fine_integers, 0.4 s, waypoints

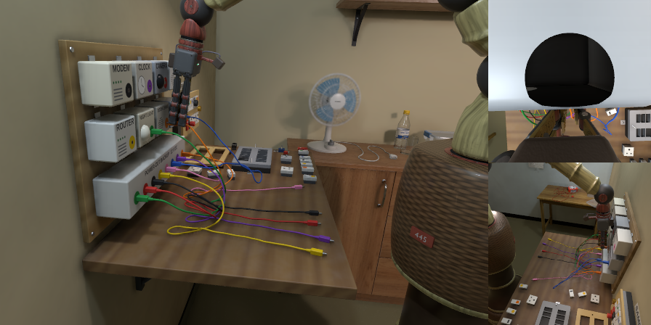R 681 -425 240, 16 -9 -98, -47 -88 1, 11. Base. Camera 859 451 405, -38 -87 -31, -92 38 4
68052,-42547,24023,29881,-7399,2711,1067,0,0,0

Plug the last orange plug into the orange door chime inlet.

69832,-43515,24376,29785,-7368,3243,0,-11,7,-1
